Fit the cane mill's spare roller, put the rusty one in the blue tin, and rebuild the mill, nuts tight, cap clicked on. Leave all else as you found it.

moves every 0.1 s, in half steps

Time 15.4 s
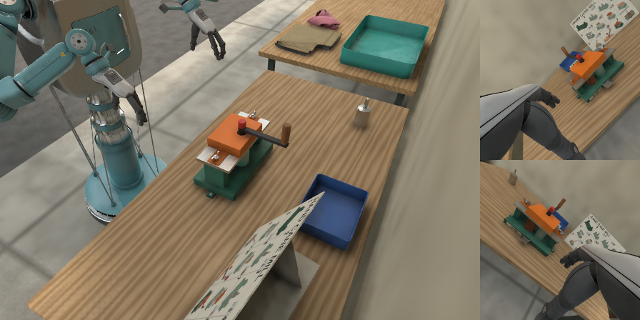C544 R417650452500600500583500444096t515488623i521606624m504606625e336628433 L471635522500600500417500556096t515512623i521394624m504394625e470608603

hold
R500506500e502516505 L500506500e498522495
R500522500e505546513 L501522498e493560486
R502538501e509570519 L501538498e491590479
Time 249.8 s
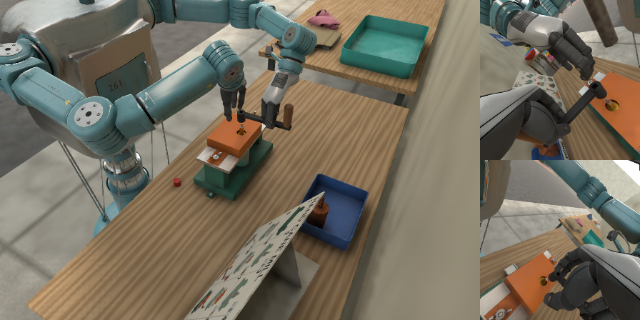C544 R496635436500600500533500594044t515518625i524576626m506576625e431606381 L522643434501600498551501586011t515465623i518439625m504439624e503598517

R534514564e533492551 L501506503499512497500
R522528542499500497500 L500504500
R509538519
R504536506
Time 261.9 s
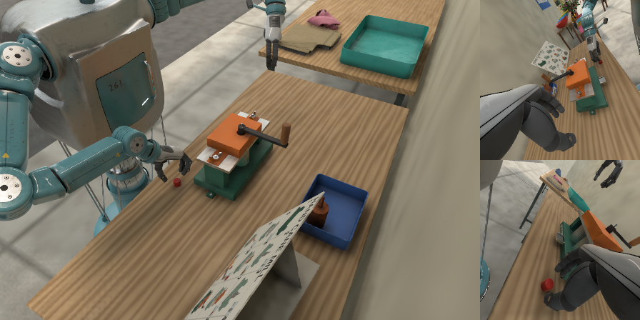C544 R449688426500600500581500559044t515517624i524576625m506577625e381632358 L525635510500600500499500600044t516483624i521424626m504424625e480598586

hold
hold
R506516502t500502500i500498500m500498500
R511532505t500504500i500499500m500499500e510510506
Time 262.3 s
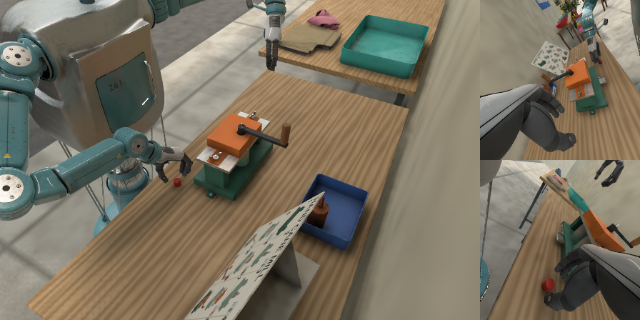C544 R450690426500600500581500559042t515518624i524575625m506576625e382633358 L525635510500600500499500600044t516483624i521424626m504424625e480598585

R509532504t501516497i500493499m500493498
R504524502t500501500i500500501m500499500
R500520500t500512498i499493499m500493499
R500518500t499494501i500501500m500501501
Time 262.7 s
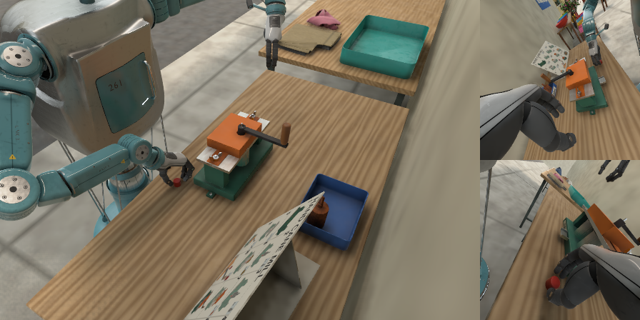C544 R451696427500600500581500559027t516528623i523570625m506570624e383635360 L525635510500600500499500600044t516483624i521424626m504424625e480598585

Rm500501501
Ri501503501
hold
hold
Rt500505500i500495500m500495500
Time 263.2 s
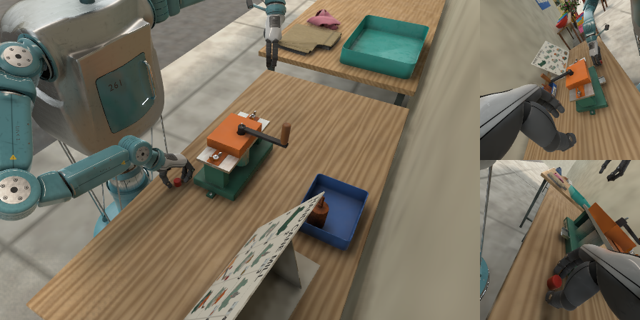C544 R451696427500600500581500559036t515521624i524572626m506572625e383636360 L525635510500600500499500600044t516483624i521424626m504424625e480598585

Rt500505500i500494500
Ri500494500m500495500
Rt500503500i500494500m500495500
Rt500503501i500494500m500495500
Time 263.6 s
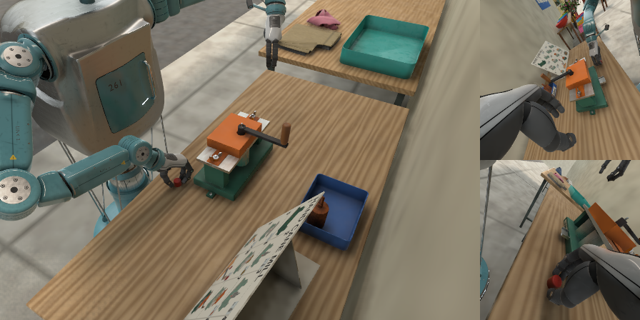C544 R451696427500600500581500559023t515527624i524564626m506565625e383636360 L525635510500600500499500600044t516483624i521424626m504424625e480598585

Ri500494500m500495500
Rt500504500i500494500m500495500
Rt500500499i500499500m500495500
Rm500495500
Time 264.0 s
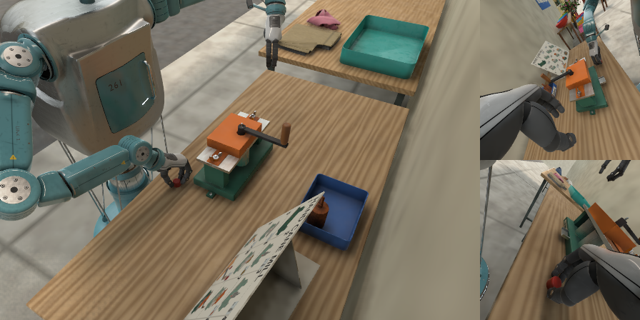C544 R451696427500600500581500559019t515527625i524561626m506560626e383636360 L525635510500600500499500600044t516483624i521424626m504424625e480598585

Rt501513497i498492498m500496498
Rt502525493i498487496m500493496
Rt502525493m499492496
R500496500i498487495m499491495
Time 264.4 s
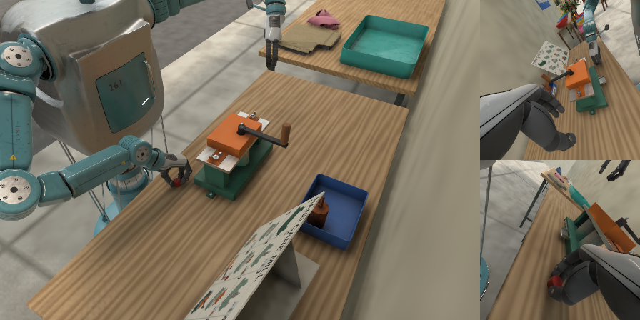C544 R451696427500600500581500559014t515531624i525560626m506560625e383636360 L525635510500600500499500600044t516483624i521424626m504424625e480598585

R500490500t503521493i497487495
R500476500
R500462500502502501500m500491496
R500440500
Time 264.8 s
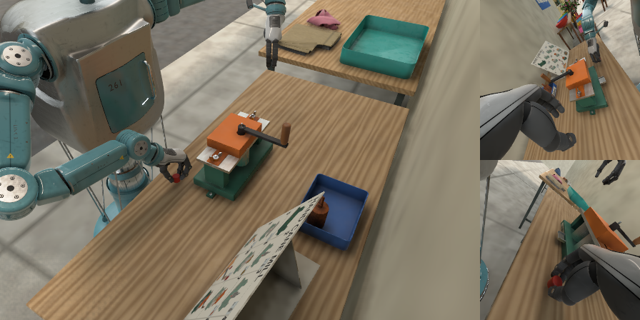C544 R451692427500600500581500558014t515530624i525559626m506560625e383634359 L525635510500600500499500600044t516483624i521424626m504424625e480598585

R500416500500502500500
R500400500500502500500
R500392500500502500500t503524492i497486495m500490496
R504390502500504500500t504527490i496485494m499489495
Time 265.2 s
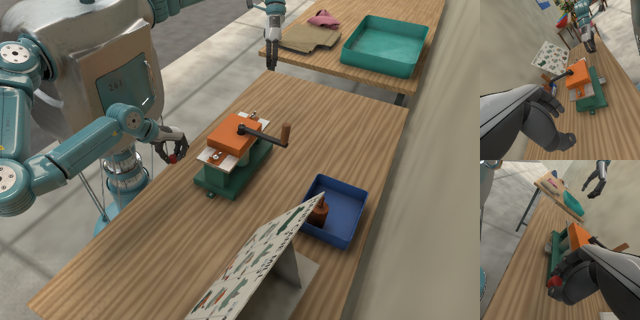C544 R451668427501600500583499556014t515531624i525559626m506560625e385626356 L525635510500600500499500600044t516483624i521424626m504424625e480598585

R511390505t504529488i496483493m499487494e536442491
R528398512499502502500
R552412520499504502500
R576436530
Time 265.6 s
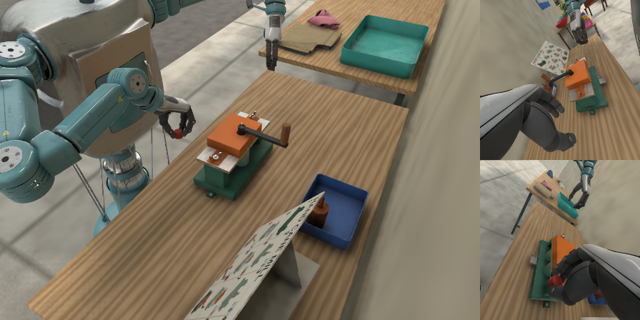C544 R459647430500600500584500554013t515531624i525559626m506560625e397615356 L525635510500600500499500600044t516483624i521424626m504424625e480598585

R595464537502504501500
R603486539
R605498539501502498500
R605500539499504497500
